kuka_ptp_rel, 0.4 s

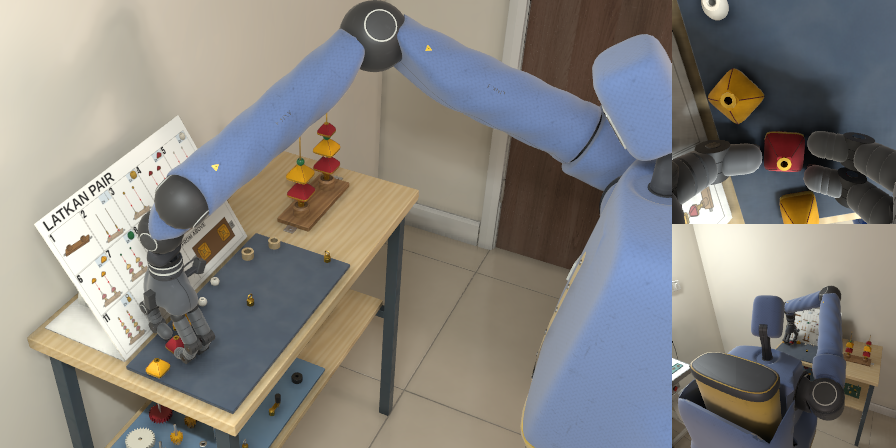R joints 117 -11 -125 77 -56 34 15, 790 257 779, 0 0 -100, -97 26 0, 35, tips 0 -29 159, 15 28 160, -15 28 160. Torso joints 466. Base. Camera -3 1176 1945, 36 -71 -60, -89 -46 1

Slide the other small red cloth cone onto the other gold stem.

PTP_REL {A1 -0.22, A2 0.03, A3 0.17, A4 -0.06, A5 -0.23, A6 -0.22, A7 -0.12}
GRIP(26.9)
SET_thumb({thumb_x 0.0, thumb_y 4.4, thumb_z -0.1})
SET_index({index_x 0.0, index_y -4.6, index_z 0.1})
SET_middle({middle_x 0.0, middle_y -4.6, middle_z 0.1})
